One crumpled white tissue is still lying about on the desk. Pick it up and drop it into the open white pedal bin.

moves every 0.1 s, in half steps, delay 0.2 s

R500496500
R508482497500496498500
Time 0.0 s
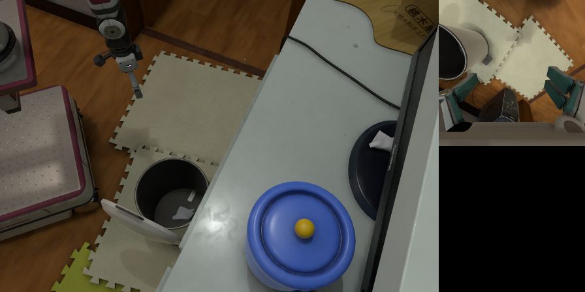C563 R429721416500600500467500594120e417572415

R523462489501490492500
R539434481499480486500
R558410472497470482500
R568398464495466478500
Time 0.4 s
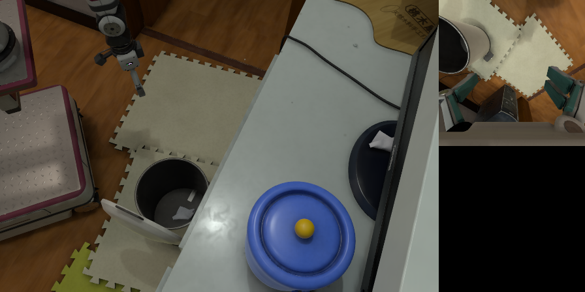C563 R433716415504600500462501592120e415569414

R571398461494464476500
R571400459489462477500
R573400457487462477489
R577400453484462475500
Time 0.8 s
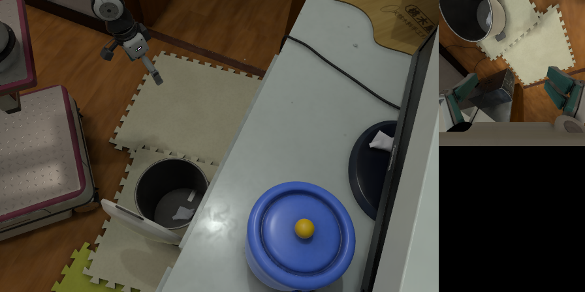C563 R447694407520598499440513579120e400556407

R577404451482460475479
R577410451478460474500
R580410445474460474491
R582416445470460474500
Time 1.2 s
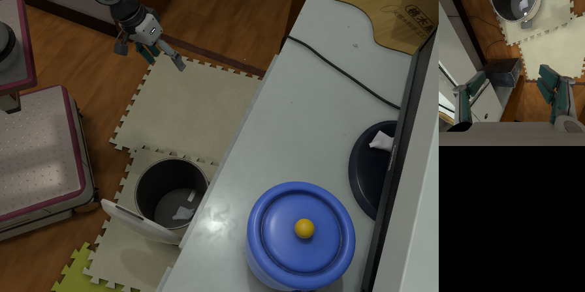C563 R464674397538592496424534555099e388548400

R584420439466460476491
R584426439461460477500
R584432439459462477490
R584438441457464479500
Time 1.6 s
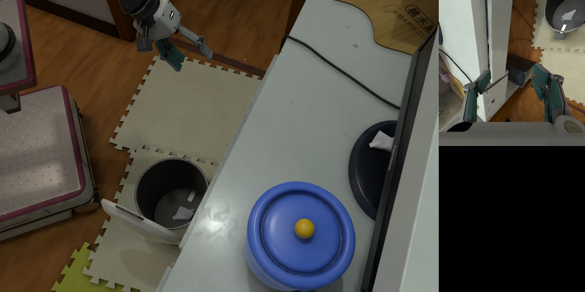C563 R483656384556582489420557519081e384546397

R584444439455466479490
R586448439453468481500
R588454442451470483495
R588460440449474483500
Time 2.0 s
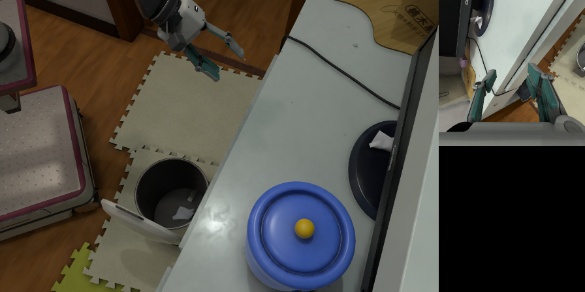C563 R501644371571568482430568477061e389549399

R590464442447474483500
R592466444447476485500
R594472442445480486500
R596480444443482486500
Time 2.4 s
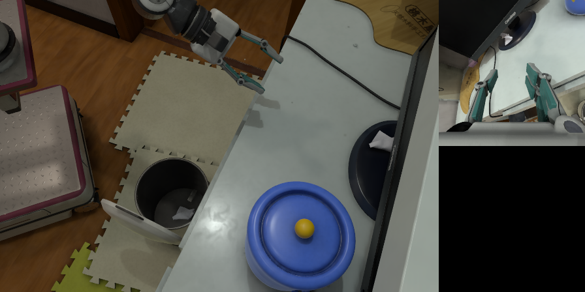C563 R521637358582551476446558439056e404558410

R600484446441482486500
R602488447441484488500
R604492449441488488500
R595498456449490489500
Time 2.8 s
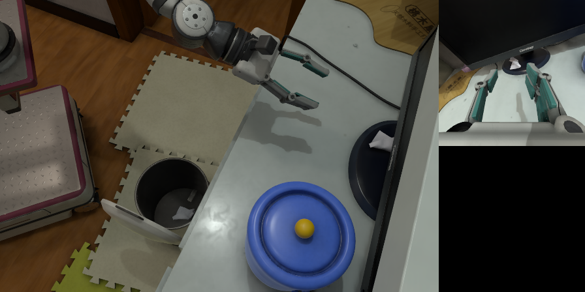C563 R542634345590533470460531414056e422578415

R580502467460494491500
R560502476476498494500
R545506485
R525500490
